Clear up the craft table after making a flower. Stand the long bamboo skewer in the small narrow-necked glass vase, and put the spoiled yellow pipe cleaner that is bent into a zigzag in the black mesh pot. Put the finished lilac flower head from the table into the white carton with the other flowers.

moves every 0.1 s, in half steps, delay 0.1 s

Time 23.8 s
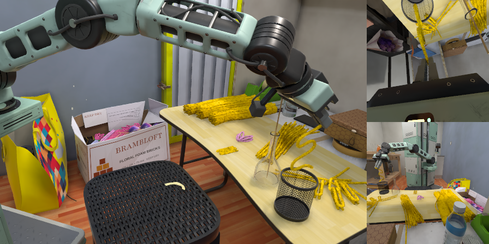C525 R578560381568570523468500595005e457513394

hold
hold
hold
hold
hold
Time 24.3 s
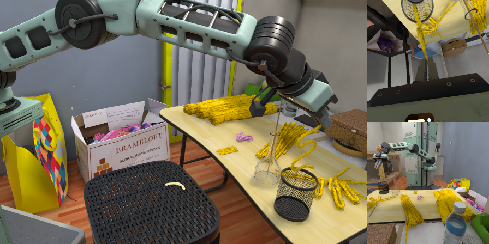C525 R578560381568570523468500595005e457513394

hold
hold
hold
hold
hold
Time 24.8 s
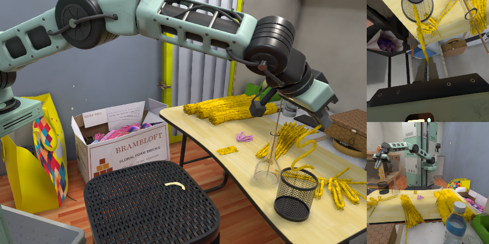C525 R578560381568570523468500595005e457513394

hold
hold
hold
hold
R498524506
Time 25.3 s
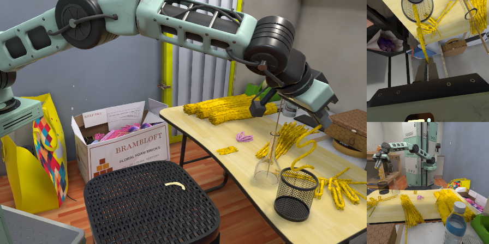C525 R578560381568570523468500595005e457513394

R497554508
R495576508
R496578502
R498576500
R498574500
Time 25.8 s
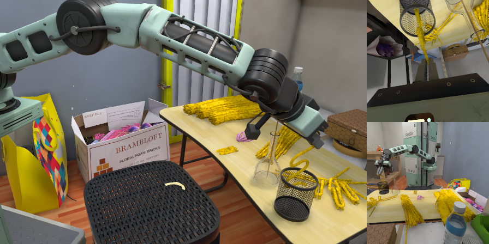C525 R577578382568569523468500595005e458517393

R498564500
R498546500
R498524500
hold
hold
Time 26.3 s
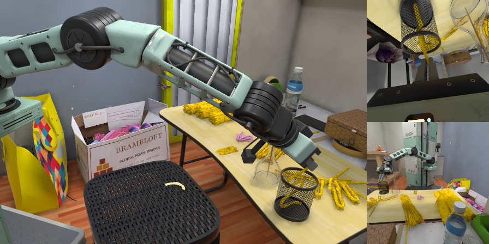C525 R577588382568569523468500595005e459522391

hold
R500498500500500500516
hold
R498498500
hold
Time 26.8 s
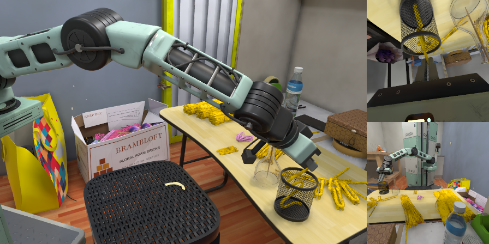C525 R577588382568570523468500595009e459522391

hold
hold
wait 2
R486470497500500500503
R470444498502502500512
R439436506502506502500
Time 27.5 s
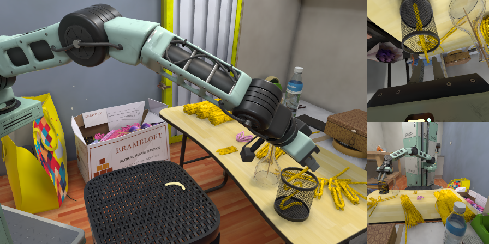C525 R575583382568569522469500595021e456516391

R412460524501512508521
R399484545501518512500
R401504563501522514509
R414516582503526518500
R431520597503530520508
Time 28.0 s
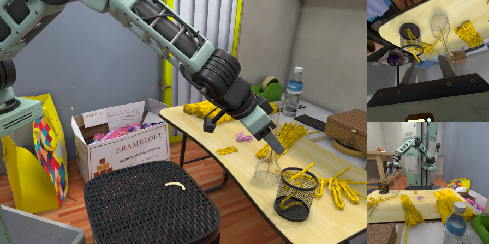C525 R552580394564576513484496599051e444490399

R452520607503532520500
R468520614502534522507
R486520613502534522500
R498520618503534520506
R510518617503534520500
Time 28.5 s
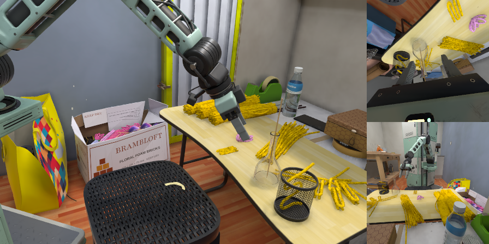C525 R545586421551586499514493599072e445488437

R518516618501532520505
R524516616501532520500
R528518616501532518503
R532520613503532518500
R532526609503530516500
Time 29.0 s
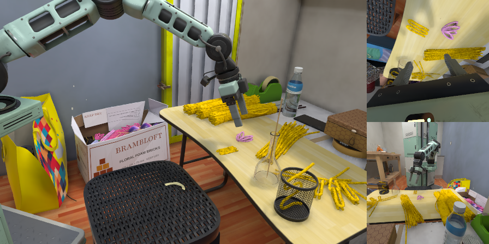C525 R552590451533593488542497591080e451510464

R528546592503526514500
R523566574501520512500
R513572543501512508500
R507558521
R502530506
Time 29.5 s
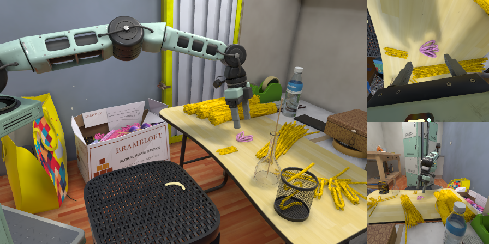C525 R556605467522596484555501583080e460536463

R500510500
hold
hold
R500496500
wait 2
R502522498500504500500
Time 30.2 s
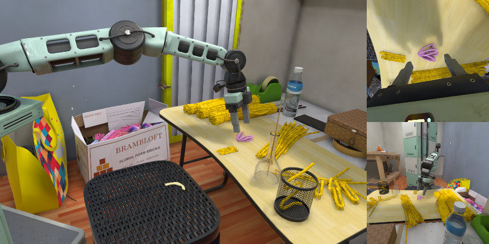C525 R557607467523596485555500584080e460537463

R504544498500508500500
R502556498500508500500
R502542500
R500524500
hold
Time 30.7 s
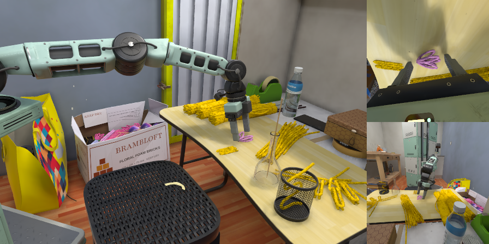C525 R557617467522596484559501581080e462546460

hold
hold
R498496500500500500463
hold
hold
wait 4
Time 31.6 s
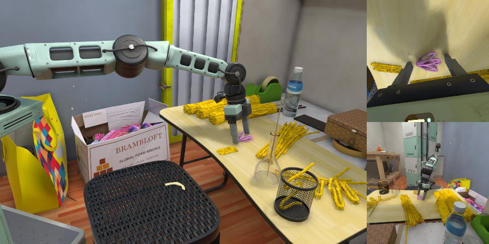C525 R557618467522596484559501581062e462546460

hold
hold
hold
R500498500500500500492
hold
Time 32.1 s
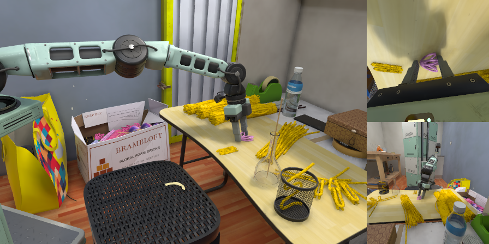C525 R557617467522596484559501581046e462546460

R498498498
hold
R498498500500500500506
hold
R498498500500500500509
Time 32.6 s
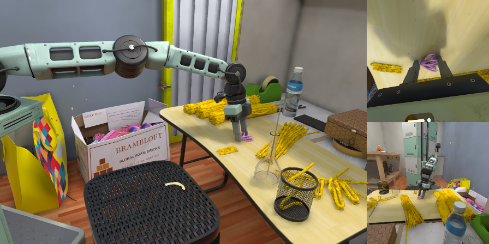C525 R558617467522596483559501581043e462547460

R498498498502500500490
hold
hold
R498498500500500500509
R498482500500500500490
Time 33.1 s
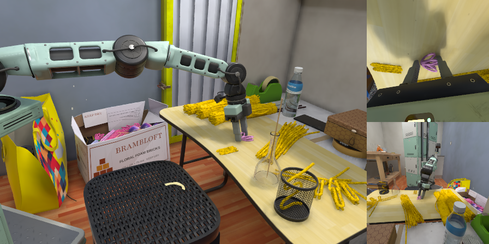C525 R557618467522596484558500581042e462546460

R498458500
R498458500
hold
hold
R498496500500500498504
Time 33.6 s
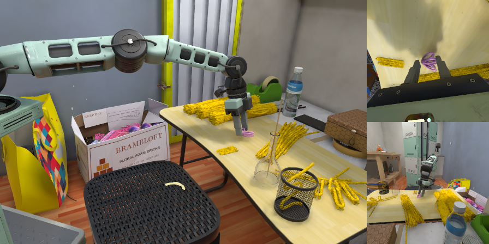C525 R557612467522596484558500581039e461542460

hold
hold
hold
R498468500
R494438504
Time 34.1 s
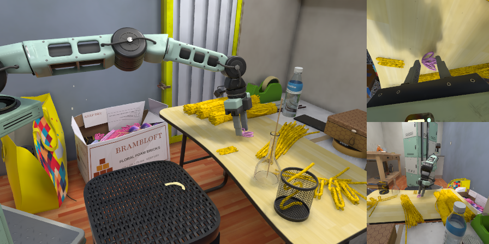C525 R557612467522596484559500581043e461540461

R479412519
R457414535502498500500
R436428554502496498500
R421452565502494498500
R413472572502494498500
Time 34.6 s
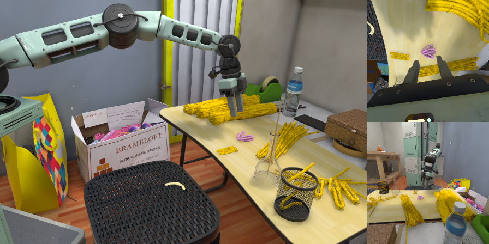C525 R548594475524596486557498582043e449518474

R413478574504494498500
R408482578504494500500
R410488576502494500500
R410492576502494498500e425462547
R410494576504494498500e425466543
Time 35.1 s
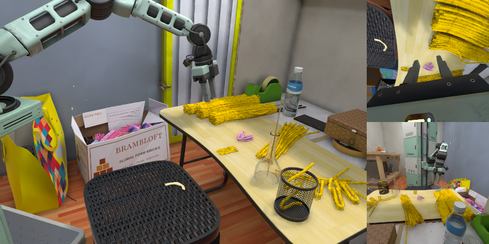C525 R526590494525596490552495585043e430504486

R410498576504494498500
R410502576504494500500
R408506578504494500500
R413510574502494498500
R410514576502494498500
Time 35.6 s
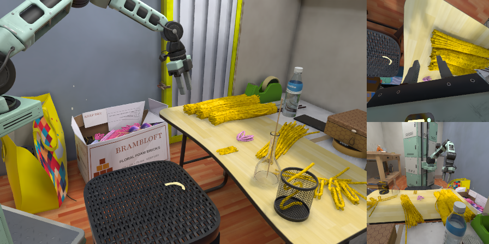C525 R503591514527596495547492588043e412498495

R411518574504494498500
R411520574504494498500
R411524574504494498500
R413528574502494500500
R415532574504494500500
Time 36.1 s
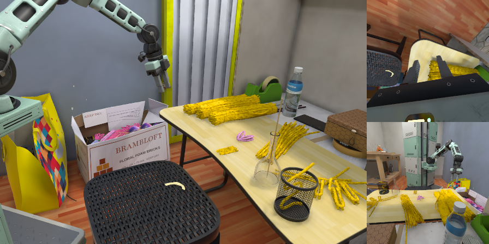C525 R481597532529596499543488590043e396498501

R415536574504494498500
R417538570504494498500
R417542570502494498500
R417546570502494498500
R419548568504494498500
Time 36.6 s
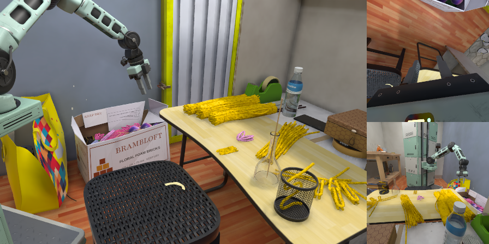C525 R460607551530595502538486592043e383505508

R419548568504494498500
R421552567504494498500e450552527
R421554567504494498500
R423558565504494498500
R423560565
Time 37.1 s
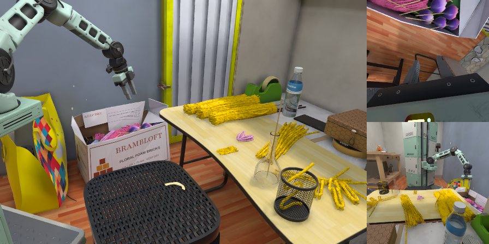C525 R440621568531595506533483593043e371518515

R425564563504496500500
R428568561504494498500
R434572557504494498500
R438584552502494498500
R453592543
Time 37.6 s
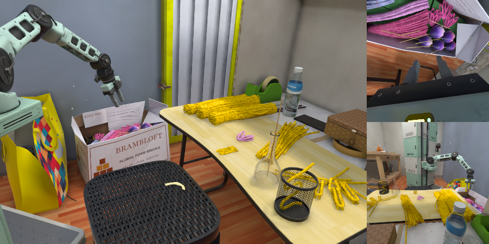C525 R422638584531594510529480594043e364538519

R462600533502498500500
R474606522502498500500
R483606513
R492594505502498500500
R498576502
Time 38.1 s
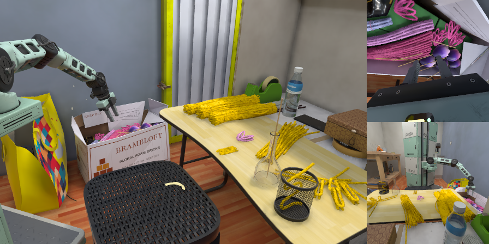C525 R414665590532594511527480594043e367564519

R502556500
R500542500
R500522500
hold
hold
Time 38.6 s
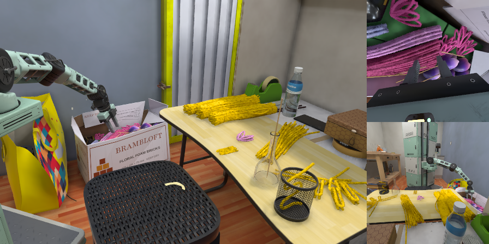C525 R414676590532594511527480594043e371574517

hold
hold
R500468500
R500436500
R500402500
R504392494500502500503
